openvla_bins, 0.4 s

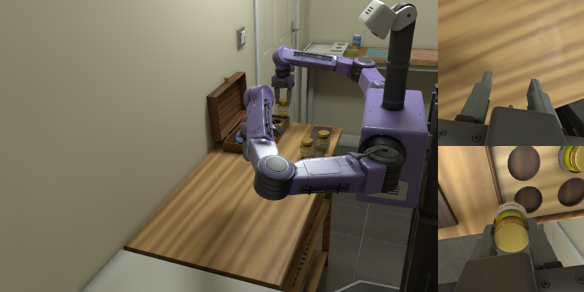R 292 -203 1946, 7 89 44, -92 -12 38, 43. L 116 26 1427, -3 82 57, 84 -29 46, 49. Base. Camera 1642, -7 -89 -45

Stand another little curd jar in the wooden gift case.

88 124 144 128 128 128 92 128 128 128 128 128 128 133 128 128 128
